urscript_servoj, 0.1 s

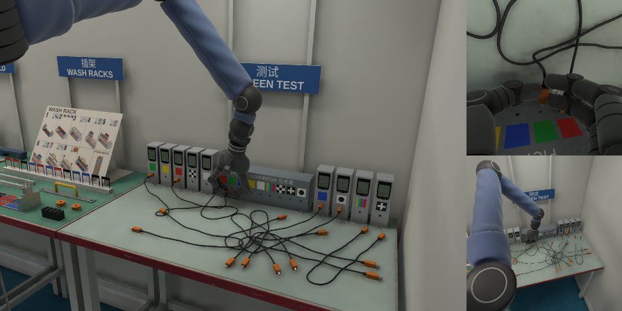R joints 111 26 133 103 51 2 84, 554 -713 38, 23 15 -96, 44 87 24, 4, tips 0 -15 159, 15 10 159, -15 14 160. Torso joints 768. Base. Camera -601 -590 543, 95 -12 -30, -12 -99 2
servoj([1.9287, 0.4534, 2.3158, 1.7934, 0.8850, 0.0346, 1.4577])
rq_move(249)
set_thumb([0.000, -0.015, 0.159])
set_index([0.015, 0.010, 0.159])
set_middle([-0.015, 0.014, 0.160])
set_torso([0.768])
set_base([0.000, 0.000, 0.0000])

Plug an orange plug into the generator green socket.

servoj([1.9276, 0.4515, 2.3157, 1.7895, 0.8829, 0.0391, 1.4624])
rq_move(255)
set_thumb([0.000, 0.004, 0.146])
set_index([0.015, -0.004, 0.151])
set_middle([-0.015, -0.002, 0.151])
set_base([0.000, 0.000, -0.0001])
